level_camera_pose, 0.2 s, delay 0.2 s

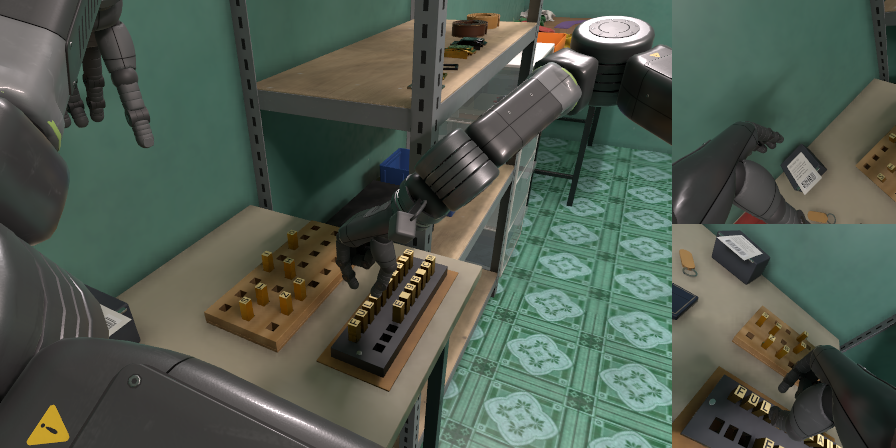R 21 422 535, -3 100 2, -86 -3 51, 9, tips 15 29 124, 15 64 126, 7 43 70, -10 40 62, -22 40 56. L -228 151 463, 0 100 0, 73 0 -68, 96, tips 15 12 123, 21 -106 124, 4 -106 125, -13 -107 122, -28 -104 102. Base. Camera 1283, -2 51 86, 100 5 0
R505606384497600502414497551009t500500500i500500500m500500500r500500500l500500500 L443538366500600500573500432096t500500500i500500500m500500500r500500500l500500500 B500500500

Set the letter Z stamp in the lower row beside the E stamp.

R485606387499600501414499551009m500501504r500500503l500500502
